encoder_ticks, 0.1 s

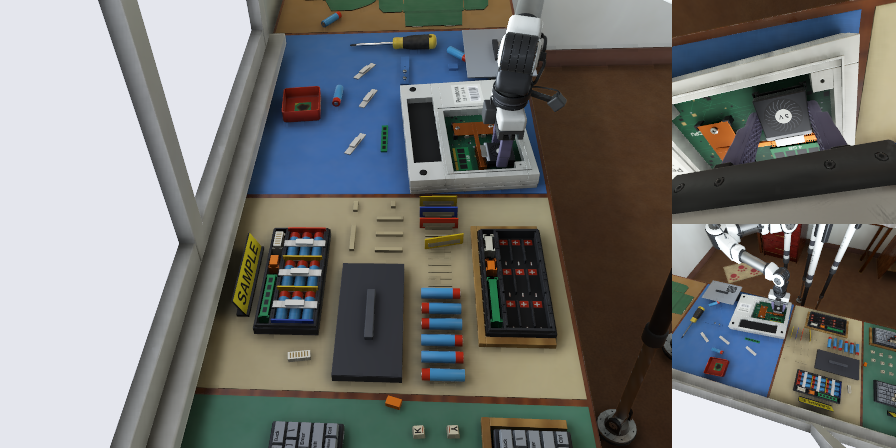R joints 12 89 -100 130 -101 85 74, 478 288 799, 8 0 -100, -71 71 -5, 54. Torso joints 602. Base. Camera -135 1232 1679, 56 -46 -69, -69 -72 -8
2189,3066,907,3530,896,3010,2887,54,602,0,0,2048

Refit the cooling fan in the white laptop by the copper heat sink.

2196,3058,911,3522,913,3004,2870,44,602,0,0,2048
